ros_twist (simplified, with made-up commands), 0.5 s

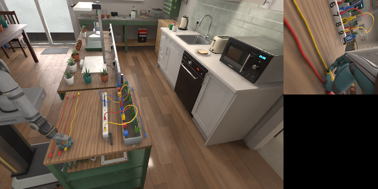R 381 -311 801, -2 -41 -91, 100 -5 0, 2, tips 15 27 90, 16 47 92, 5 36 61. Base. Camera 665 -833 1595, 22 75 -63, 97 -24 6

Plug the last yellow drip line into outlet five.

twist: {linear: {x: 0.014, y: 0.013, z: 0.115}, angular: {x: 0.04, y: -0.03, z: -0.03}}
gripper: {position: 0.000}
thumb: {thumb_x: -0.002, thumb_y: -0.007, thumb_z: 0.006}
index: {index_x: -0.003, index_y: 0.006, index_z: 0.006}
middle: {middle_x: 0.000, middle_y: 0.000, middle_z: -0.008}
cmd_vel: {linear: {x: 0.000, y: 0.000}, angular: {z: 0.000}}
